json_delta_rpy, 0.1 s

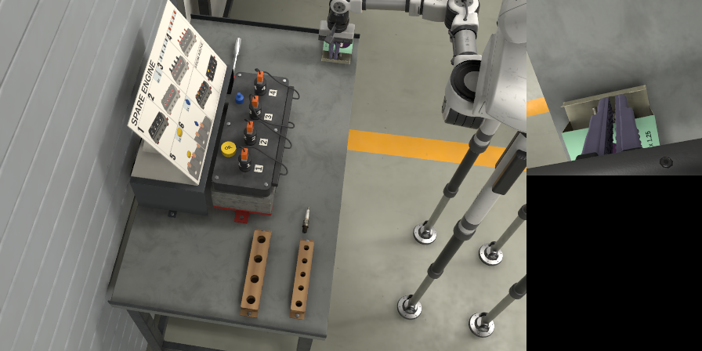R 645 -330 29, -2 13 -99, 99 14 0, 5. Base. Camera 463 1059 1681, 14 -46 -87, -96 -29 0

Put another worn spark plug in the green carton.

{"arm": {"position": {"x": -0.1, "y": -0.1, "z": -0.3}, "grip": 0.19}}
